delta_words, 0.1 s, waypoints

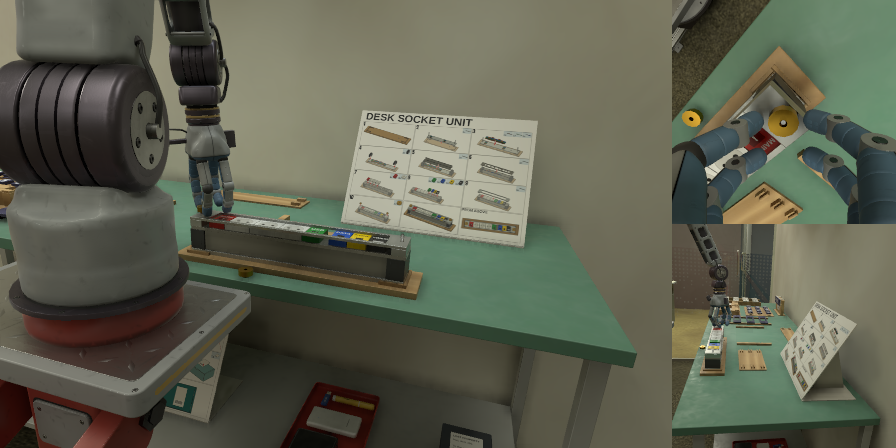R -224 223 805, 6 100 3, -50 0 87, 33, tips 18 -24 147, 18 24 146, -18 24 146, -18 -24 146. Base. Camera 322, 1 30 95, 100 -4 0

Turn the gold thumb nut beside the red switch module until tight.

R left 10 away 8 ccw 41 open 1t500500500i500501500m500500500r500500500
